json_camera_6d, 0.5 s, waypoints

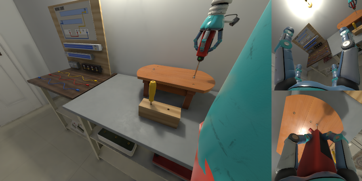R 334 -204 443, 0 85 52, -73 36 -59, 35, tips 0 -23 123, 24 0 122, 0 25 122, -25 0 122. L -511 -126 -200, 36 -43 83, 93 15 -33, 126, tips 0 73 123, 73 0 123, 0 -73 123, -73 0 123. Base. Head -49 31. Camera 366, 0 -85 -52
{"right": {"position": [0.334, -0.204, 0.443], "rotation": [0.686, 0.379, -0.621, -0.727, 0.357, -0.586], "gripper": 0.035, "thumb": [0.000, -0.023, 0.123], "index": [0.024, 0.000, 0.122], "middle": [0.000, 0.025, 0.122], "ring": [-0.025, 0.000, 0.122]}, "left": {"position": [-0.511, -0.126, -0.200], "rotation": [-0.018, -0.893, -0.450, 0.931, 0.149, -0.333], "gripper": 0.126, "thumb": [0.000, 0.073, 0.123], "index": [0.073, 0.000, 0.123], "middle": [0.000, -0.073, 0.123], "ring": [-0.073, 0.000, 0.123]}, "base": [0.000, 0.000, 0.000], "head": [-0.849, 0.550]}

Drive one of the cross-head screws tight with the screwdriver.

{"right": {"position": [0.335, -0.197, 0.447], "rotation": [0.680, 0.377, -0.629, -0.733, 0.348, -0.584], "gripper": 0.020, "thumb": [0.000, -0.001, 0.110], "index": [-0.008, 0.002, 0.103], "middle": [-0.001, -0.008, 0.103], "ring": [0.008, 0.002, 0.102]}, "left": {"position": [-0.510, -0.127, -0.199], "rotation": [-0.017, -0.893, -0.450, 0.931, 0.150, -0.333], "gripper": 0.126, "thumb": [0.000, 0.073, 0.123], "index": [0.073, 0.000, 0.123], "middle": [0.000, -0.073, 0.123], "ring": [-0.073, 0.000, 0.123]}, "base": [0.000, 0.000, 0.001], "head": [-0.848, 0.550]}
